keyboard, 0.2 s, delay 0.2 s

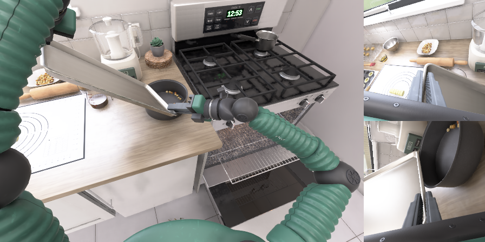R -36 437 432, -83 38 40, 48 85 20, 9. L -370 186 446, -66 58 48, 75 51 42, 9. Base. Camera 1453, 0 77 64, 100 0 0

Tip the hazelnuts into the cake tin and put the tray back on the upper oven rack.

R> r5 i5 l6 x9 L> a19 f30 s15 i4 l5 x9
